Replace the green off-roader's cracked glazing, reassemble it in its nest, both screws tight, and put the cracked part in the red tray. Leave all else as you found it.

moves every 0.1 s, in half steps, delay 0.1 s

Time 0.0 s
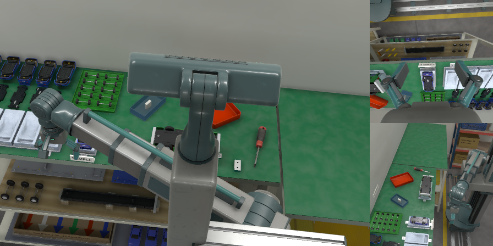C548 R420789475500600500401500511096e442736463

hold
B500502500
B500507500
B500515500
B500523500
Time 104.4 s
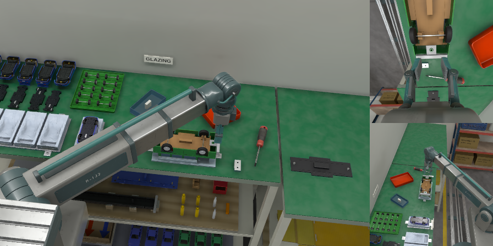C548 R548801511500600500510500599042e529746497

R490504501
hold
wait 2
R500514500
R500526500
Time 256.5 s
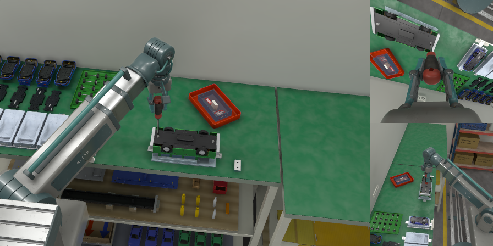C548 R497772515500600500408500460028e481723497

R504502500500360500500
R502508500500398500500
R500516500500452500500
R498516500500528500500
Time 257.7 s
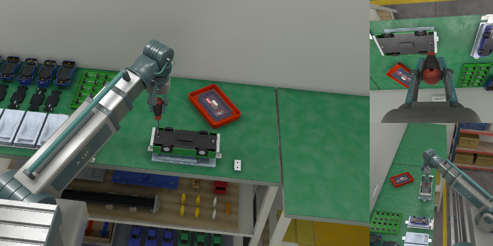C548 R496774516500600500402500522028e481725498

R500504504500654500500
R502504504502654500500
R502504504502654500500
R502504502502652500500
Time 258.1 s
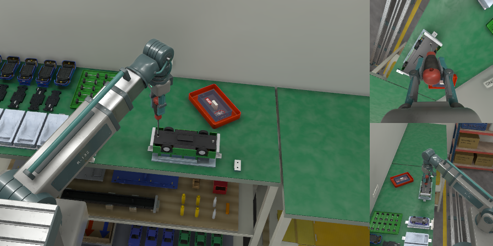C548 R496774516500600500455500589028e481725498

R504504502500652500500
R504504502500652500500
R504504502500652500500
R504504500500652500500
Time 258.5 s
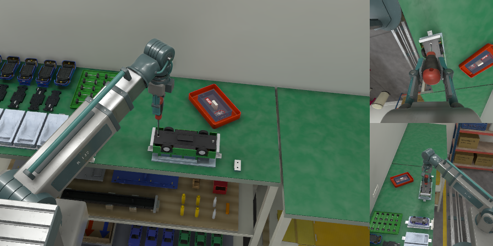C548 R497774517500600500540500592028e481725499

R504504500500654500500
R504504498500654500500
R504504498500654500500
R502504498500652500500
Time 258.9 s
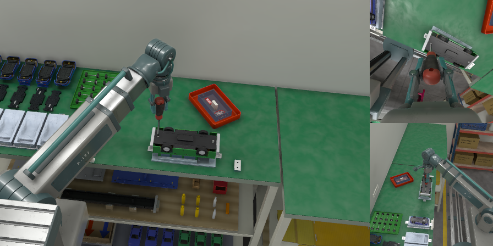C548 R497774517500600500596500528028e482725499

R502504496500644500500
R500504498500604500500
hold
R500504500500522500500
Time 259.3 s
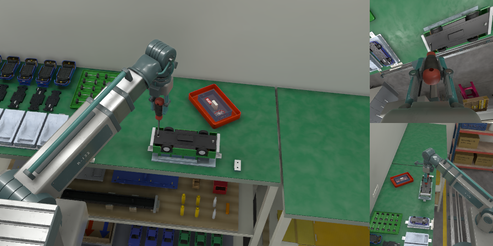C548 R498774516500600500590500456028e482725498

hold
hold
hold
R500494500500494500500
R500486502500480500500
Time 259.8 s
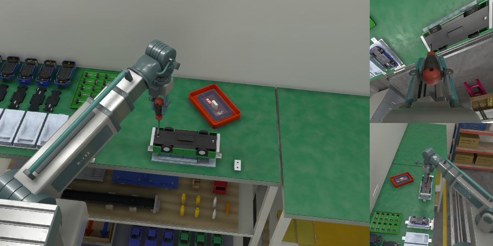C548 R498774516500600500587500452028e482725498

R498486502500442500500
R498490502500404500500
R498496502500378500500
R498498502500368500500
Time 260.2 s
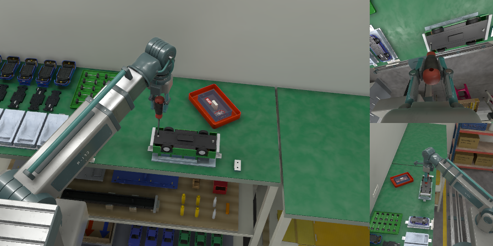C548 R497773516500600500597500477028e482724498

R496500502500366500500
R496500502500364500500
R496500500500364500500
R498500500500364500500
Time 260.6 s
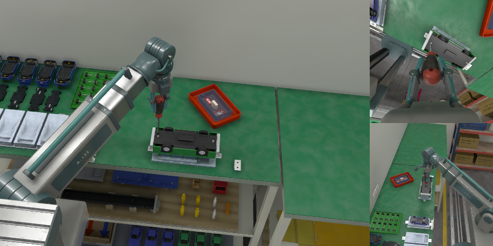C548 R497772517500600500585500552028e482723499

R498500498500364500500
R498500498500362500500
R498500498500362500500
R498500498500364500500
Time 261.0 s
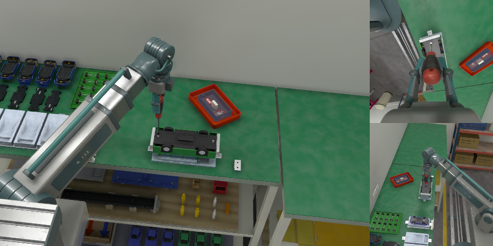C548 R497772517500600500522500597028e481724499

R498500496500364500500
R498500496500364500500
R500498496500362500500
R500500496500370500500
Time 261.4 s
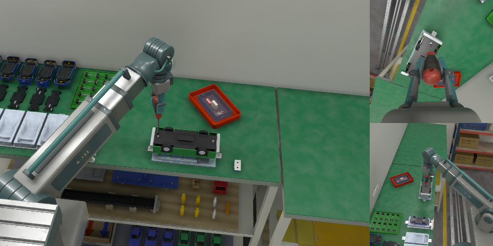C548 R496773516500600500446500584028e481724498

R500508498500408500500
R500516498500456500500
R500516502500522500500
R500510504500576500500
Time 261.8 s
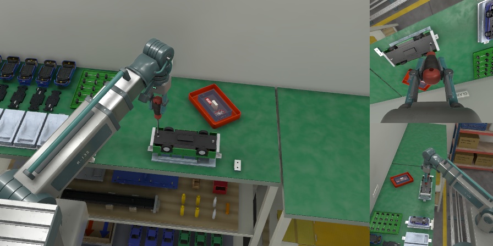C548 R496774516500600500409500541028e481724498

R500504504500610500500
R500504504500624500500
R502504504500628500500
R502504502500628500500
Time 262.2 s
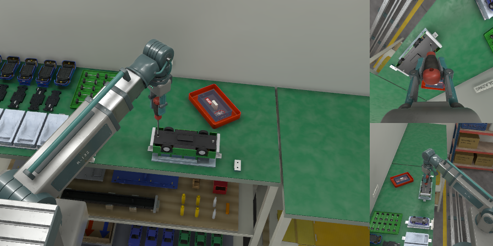C548 R496774516500600500440500580028e481725498

R502504502500630500500
R502504502500630500500
R502504502500630500500
R502504500500622500500
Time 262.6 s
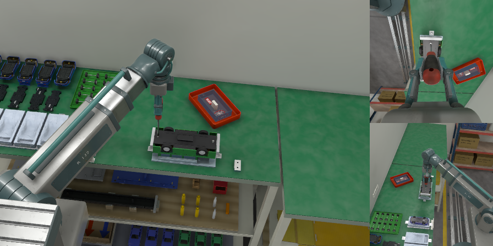C548 R497774517500600500510500599028e481725499

R502504500500588500500
hold
hold
R500504500500506500500
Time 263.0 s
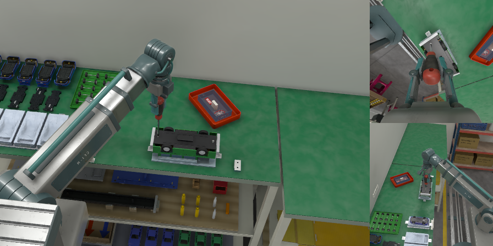C548 R497774517500600500561500580028e482725499

hold
hold
R502504500500546500500
R502504500500592500500
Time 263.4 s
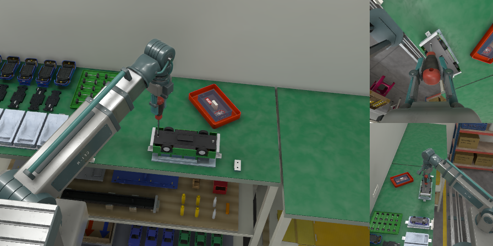C548 R497774517500600500562500578028e482725499

R504504498500626500500
R502504498500636500500
R502504498500640500500
R502504498500634500500
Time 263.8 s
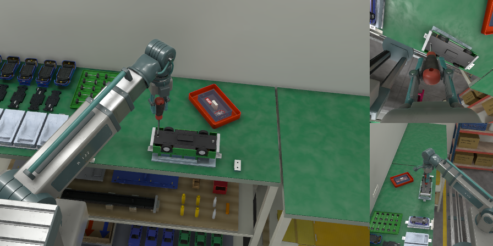C548 R497774517500600500595500530028e482725498

R502504498500598500500
hold
hold
hold
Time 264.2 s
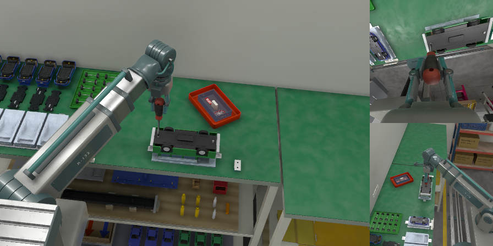C548 R498774516500600501596500471028e482725498

hold
hold
R500504500498496500500
R500500502498488500500
R502486502500484500500
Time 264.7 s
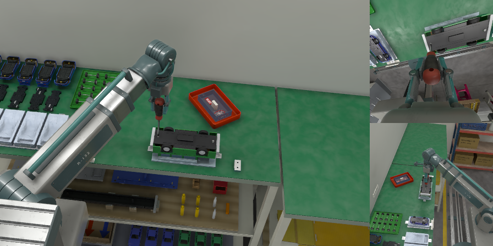C548 R498774516500600500595500469028e482725498

R504468500500478498500
R514458499500462498500
R526462496500440500500
R538472497500418500500
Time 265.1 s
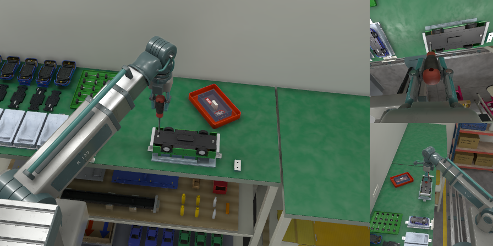C548 R498771516500600500598500482028e483722498

R544480494500404500500
R546488494500394500500
R546494494500388500500
R546498496500380500500
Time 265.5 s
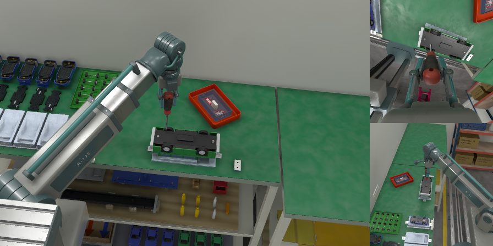C548 R505766515500600500594500533028e489718498

R546498494500376500500
R544498496500372498500
R544500494500370498500
R544500494500370498500
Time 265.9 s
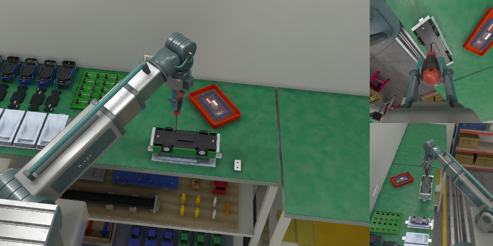C548 R513766515500600500550500587028e496718498

R542500495498370500500
R542500495498370500500
R542500495500370500500
R542500497500372500500
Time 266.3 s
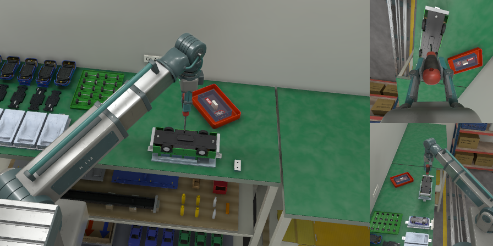C548 R520766514500600500476500597028e503717498

R542498497500372500500
R542498497500370500500
R544500494500370500500
R544500494500370500500
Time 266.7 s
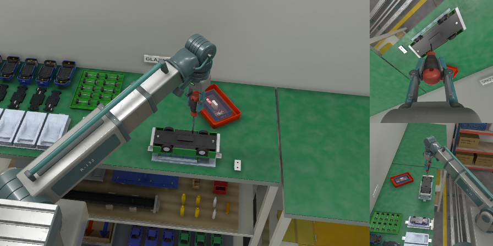C548 R527766513500600500416500555028e509717498

R546500494500370498500
R550500494500372498500
R550502494500376500500
R552506494500382500500
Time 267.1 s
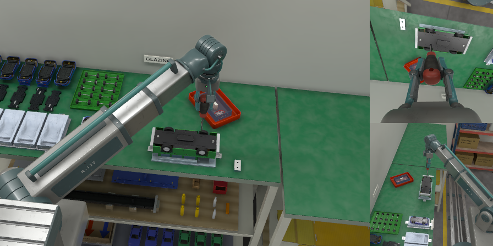C548 R535766512500600500402500482028e516717497

R550510494500392500500
R544518494500414500500
R532522497500438500500
R520520498500464500500
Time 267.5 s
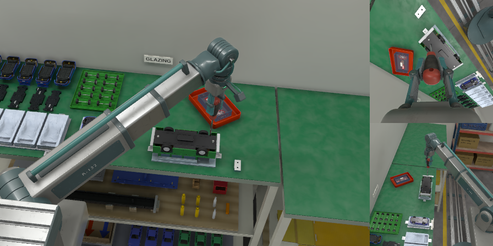C548 R543768511500600500431500427028e524718497

hold
hold
hold
hold
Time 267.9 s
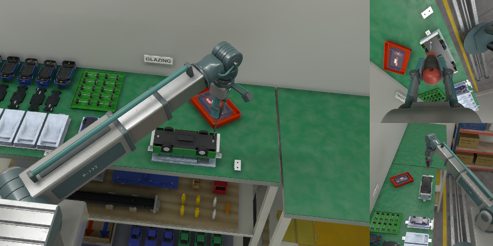C548 R546770511500600500444500417028e526720497

R500506500
R500514500
R500520500
R500522500500508500500
R498516500500548500500
